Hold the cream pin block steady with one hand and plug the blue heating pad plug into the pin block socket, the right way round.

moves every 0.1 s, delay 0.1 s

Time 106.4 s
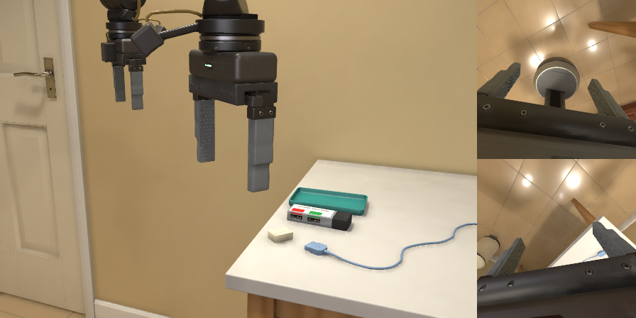C515 R497536371500600500452500588110e464457320 L444535485500600500548500412110e387457507

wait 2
R501500499500499499500
R503499497501496499500
R505499494502494498500
R506498492503491497500e494498487
R508498490504489496500e492497483
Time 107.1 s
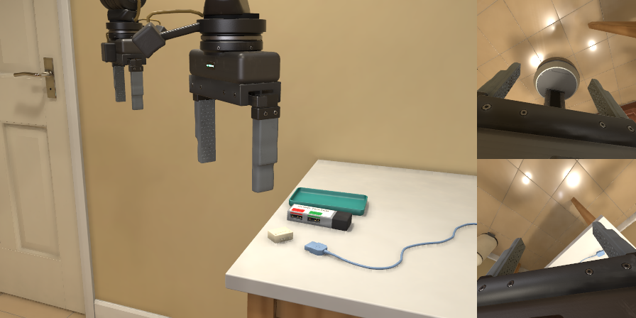C515 R498536370501600501448500586110e464457318 L444535485500600500548500412110e387457507

R509498488504486494500e490496480
R510498487505483493500e490498476
R511499485505481492500e488500473
R511499484506479491500e487501471
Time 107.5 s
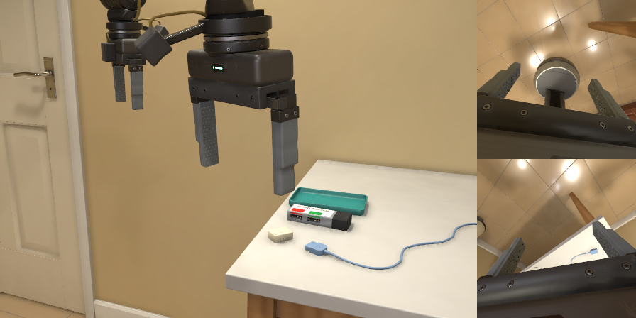C515 R502535366508599507434500575110e460456311 L444535485500600500548500412110e387457507

R511500484506476490500e485503468
R510499485507474488500e483505466
R509500486507473486500e482508464
R508501487507472484500e481511462
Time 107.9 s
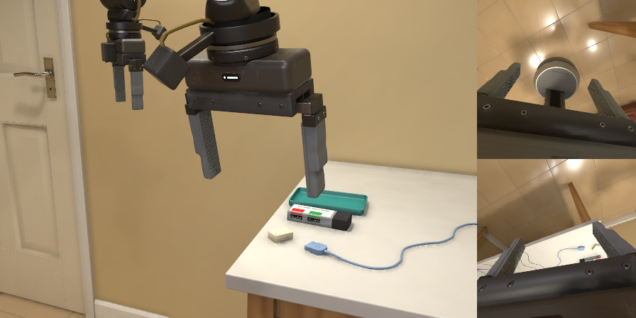C515 R506535360516597519414504552110e455457300 L444535485500600500548500412110e387457507

R507502490508471482500e481515462
R505503494508470480500e481519462
R503502498508469478500e481523463
R500502502508469476500e482527465
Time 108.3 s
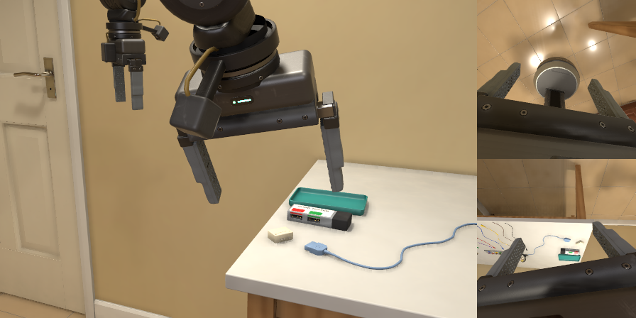C515 R509536356527589537404522517110e447462285 L444535485500600500548500412110e387457507

R499502507508470473500e482533464
R500501511509472469500e484538467
R502501513509476466500e486545469
R505502514509481465500e489554472
